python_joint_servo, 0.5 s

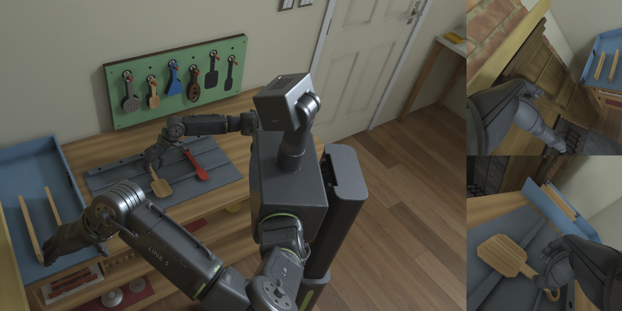R joints -4 53 -3 101 67 -56 -25, 456 -365 71, 0 0 -100, 86 51 0, 30, tips 13 18 105, 20 60 106, 5 60 105, -8 34 56, -18 33 50. L joints 158 53 -131 96 107 -74 35, 505 291 547, 0 0 -100, -100 0 0, 81, tips 13 10 103, 18 -89 104, 3 -90 105, -11 -90 102, -24 -88 86. Torso joints 773. Base. Camera 281 711 1276, -8 -70 -71, -99 1 10
right.servo_j([-0.071, 0.923, -0.048, 1.758, 1.167, -0.974, -0.436])
right.gripper.move(0.030)
right.move_thumb(0.013, 0.018, 0.105)
right.move_index(0.020, 0.060, 0.106)
right.move_middle(0.005, 0.060, 0.105)
right.move_ring(-0.008, 0.034, 0.056)
right.move_little(-0.018, 0.033, 0.050)
left.servo_j([2.758, 0.920, -2.281, 1.683, 1.870, -1.286, 0.608])
left.gripper.move(0.081)
left.move_thumb(0.013, 0.010, 0.103)
left.move_index(0.018, -0.089, 0.104)
left.move_middle(0.003, -0.090, 0.105)
left.move_ring(-0.011, -0.090, 0.102)
left.move_little(-0.024, -0.088, 0.086)
torso.move(0.773)
base.move(0.000, 0.000, 0.000)

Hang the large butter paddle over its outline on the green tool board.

right.servo_j([-0.051, 0.856, -0.107, 1.653, 1.146, -0.907, -0.518])
right.gripper.move(0.025)
right.move_thumb(0.013, 0.022, 0.105)
right.move_index(0.020, 0.056, 0.106)
right.move_middle(0.006, 0.057, 0.105)
right.move_ring(-0.009, 0.034, 0.055)
